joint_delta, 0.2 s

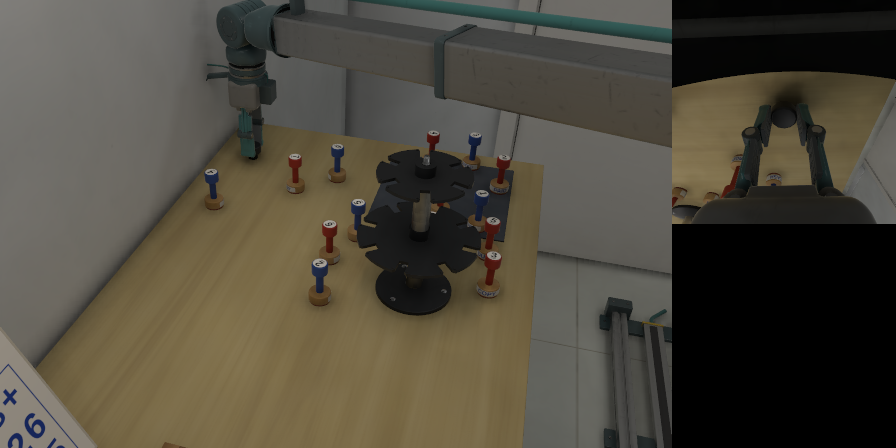R joints 26 83 288 288 0 -83 -26, 972 -453 27, 0 0 -100, 0 -100 0, 30. Torso joints 715. Base. Camera 526 607 664, 21 -79 -58, -96 -27 1

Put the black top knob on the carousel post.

R499508496496500492501491
